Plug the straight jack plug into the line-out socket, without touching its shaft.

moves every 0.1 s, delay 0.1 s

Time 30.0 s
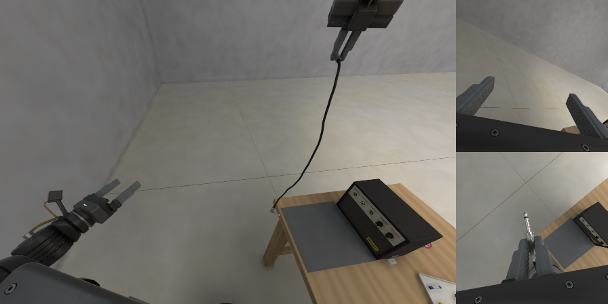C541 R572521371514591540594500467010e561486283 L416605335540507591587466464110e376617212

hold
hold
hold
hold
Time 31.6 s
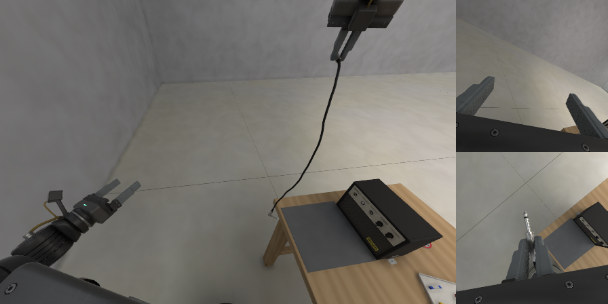C541 R572521371514591540594500467010e561486283 L416605335540507591587466464110e376617212

hold
hold
hold
hold
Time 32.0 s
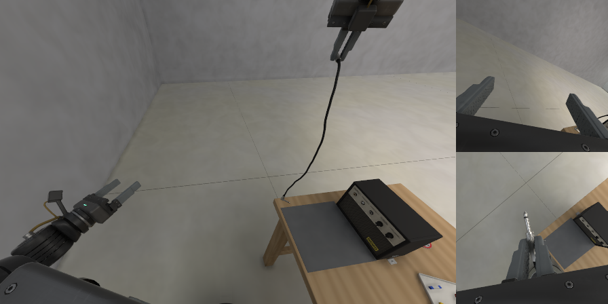C541 R572521371514591540594500467010e561486283 L416605335540507591587466464110e376617212

hold
hold
hold
hold
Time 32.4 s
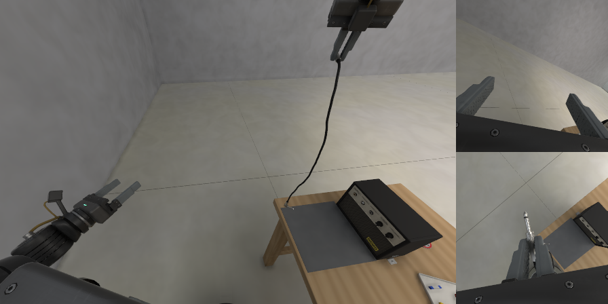C541 R572521371514591540594500467010e561486283 L416605335540507591587466464110e376617212

hold
hold
hold
hold
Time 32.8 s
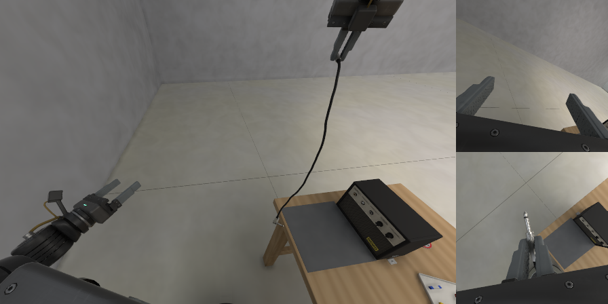C541 R572521371514591540594500467010e562486283 L416605335540507591587466464110e376617212

hold
hold
hold
hold
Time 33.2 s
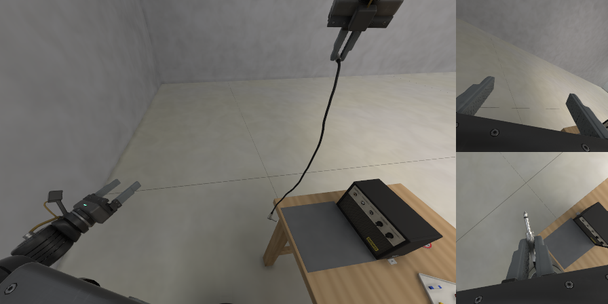C541 R572521371514591540594500467010e561486283 L416605335540507591587466464110e376617212

hold
hold
hold
hold
